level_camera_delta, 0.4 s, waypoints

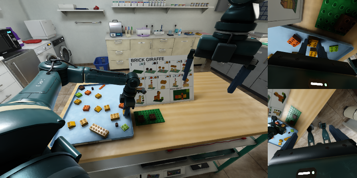R 218 168 265, 0 100 0, 84 0 -54, 110. L -48 457 405, -20 98 -3, 21 1 -98, 31. Base. Camera 483, 0 59 81, 100 0 0

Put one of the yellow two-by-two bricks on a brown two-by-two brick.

L512477496500500500469 B500500500
